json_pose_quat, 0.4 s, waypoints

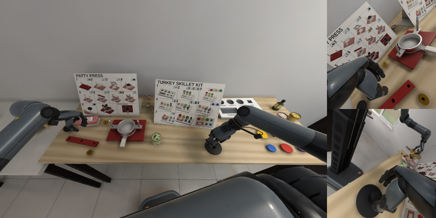R 308 -375 66, 0 0 -100, 1 100 0, 54, tips 16 11 124, 27 82 125, 6 82 125, -13 40 67. L 569 338 130, -16 7 -99, -81 56 17, 24, tips 17 -27 123, 25 -67 124, 6 -67 124, -13 -40 66. Base. Camera 126 -21 646, 65 -18 -74, -27 -96 0
{"right": {"position": [0.308, -0.375, 0.066], "rotation": [0.000, -0.004, -1.000, 0.000], "gripper": 0.054, "thumb": [0.016, 0.011, 0.124], "index": [0.027, 0.082, 0.125], "middle": [0.006, 0.082, 0.125], "ring": [-0.013, 0.040, 0.067]}, "left": {"position": [0.569, 0.338, 0.130], "rotation": [0.053, 0.465, -0.881, -0.068], "gripper": 0.024, "thumb": [0.017, -0.027, 0.123], "index": [0.025, -0.067, 0.124], "middle": [0.006, -0.067, 0.124], "ring": [-0.013, -0.040, 0.066]}, "base": [0.000, 0.000, 0.000]}

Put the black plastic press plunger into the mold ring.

{"right": {"position": [0.310, -0.383, 0.050], "gripper": 0.042, "thumb": [0.016, 0.017, 0.124], "index": [0.027, 0.075, 0.125], "middle": [0.006, 0.074, 0.125]}, "left": {"position": [0.569, 0.337, 0.130], "thumb": [0.017, -0.026, 0.123], "middle": [0.006, -0.066, 0.124]}}
